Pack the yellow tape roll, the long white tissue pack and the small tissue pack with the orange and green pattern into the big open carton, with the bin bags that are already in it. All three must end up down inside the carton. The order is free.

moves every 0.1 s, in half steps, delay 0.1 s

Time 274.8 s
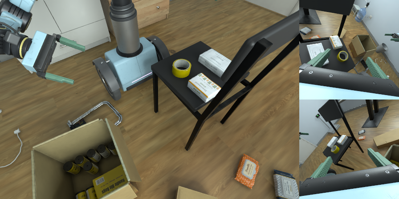C555 R441582341589546497481531407110e360573409 L554569428477556421404473508110e562585530

hold
R500506500 L500506500
R500518500e500518500 L500520500e500518500
R500536500e500536500 L500536500e500536500
R500548500e500546500 L500548500e498546502
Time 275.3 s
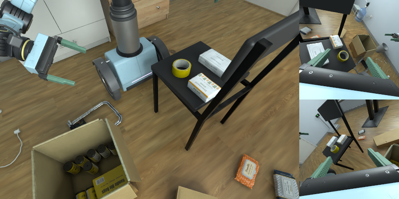C555 R441584341589546497481530407110e361575409 L554571428477556421404473508110e561586531

R500550500e502546502 L500550500e496546502
R500546500e500544500 L500546500e498544502
R500534500e498540498 L500534500e504540498
R500518500e498526496 L500518500e508526493
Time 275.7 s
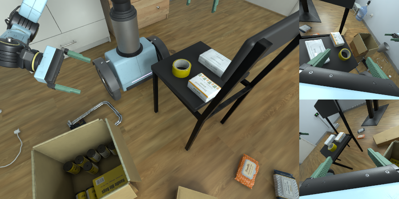C555 R441595341589546497481531407110e361585409 L554583428477556421404473508110e561596531

hold
hold
hold
hold
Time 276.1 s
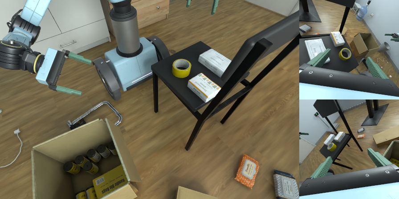C555 R441596341589546497481530407110e360588408 L554584428477556421404473508110e562599530

L506518498504494498500
L516536497508486495500
L526556494510478493500
L532572494513472491500
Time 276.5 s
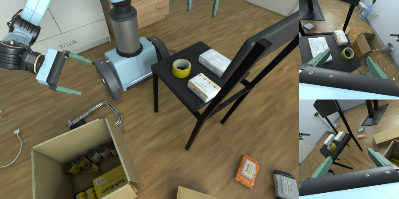C555 R441596341589546497481531407110e360588409 L556589427484560421403475500110e561600531

L534578494515470491500
L534578494515470491500
L534578494515470489500
L532578496515470489500
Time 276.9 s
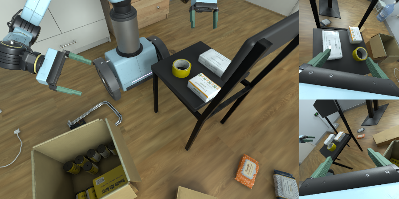C555 R441596341589546497481531407110e360588409 L564606425505568427404483477110e556604531

L532578496515470489500
L532574496515470491500
L528566496513474491500
L522554494509478491500e542474495
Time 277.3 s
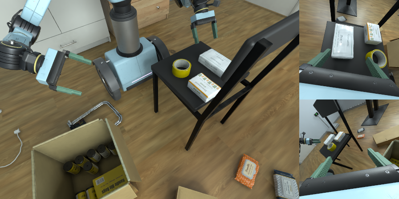C555 R441596341589546497481531407110e360588409 L571623424526575439411493455110e549609528

L513538491508484493500e600432503
L518528501506488496500e604418502
L513518507504492500500e560446502
L507508508
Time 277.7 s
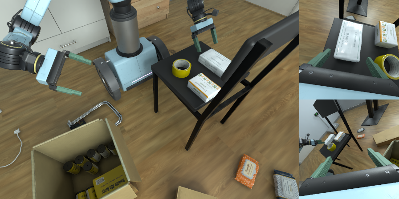C555 R441596341589546497481531407110e360588408 L574631423536576446417500445110e564599527

hold
hold
L503510490e517484489
L507524479500500498500e532470478
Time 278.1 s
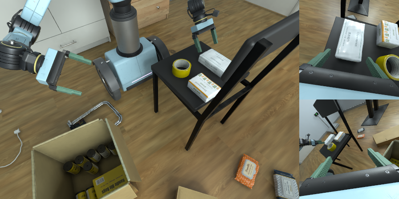C555 R441596341589546497481531407110e360588409 L574631423535577447417500444110e566596527

L516538473e534468467
L522548468e525476464
L524546468e515484463
L518538473e508490469
